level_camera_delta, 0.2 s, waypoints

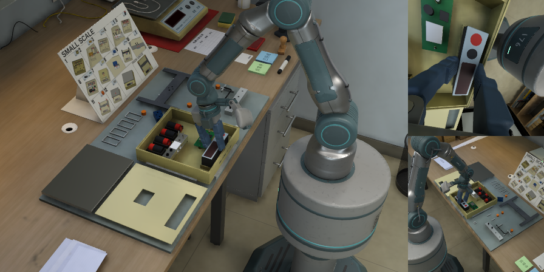R 63 1178 1294, 25 96 -12, 87 -28 -40, 36. Base. Camera 1259, 1 66 75, 100 -1 0

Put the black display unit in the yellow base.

R500504499500500500464 B500500500
